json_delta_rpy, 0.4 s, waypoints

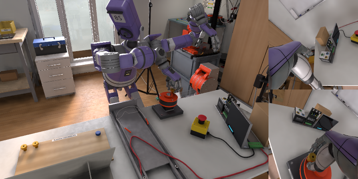R 428 123 135, 0 -1 -100, 85 53 0, 30, tips 15 24 124, 24 69 126, 6 69 126, -10 40 66. L 380 372 335, 0 0 -100, -94 -34 0, 96, tips 15 12 123, 21 -106 124, 4 -106 125, -13 -107 122. Base. Camera 1212 -469 688, -79 35 -50, 41 91 -1

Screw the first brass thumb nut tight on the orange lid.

{"right": {"position": {"x": 0.3, "y": -0.3, "z": -0.2}, "rotation": {"roll": 0.4, "pitch": 0.1, "yaw": 47.6}, "thumb": {"thumb_x": 0.3, "thumb_y": -0.4, "thumb_z": -0.2}, "index": {"index_x": 0.0, "index_y": 0.1, "index_z": 0.0}, "middle": {"middle_x": 0.0, "middle_y": 0.1, "middle_z": 0.0}, "ring": {"ring_x": 0.0, "ring_y": 0.1, "ring_z": 0.4}}, "left": {"position": {"x": 0.1, "y": 0.1, "z": -0.5}, "rotation": {"roll": 0.0, "pitch": 0.1, "yaw": 0.0}}, "base": {"forward": -0.2, "left": 0.2, "turn_left": 0.0}}
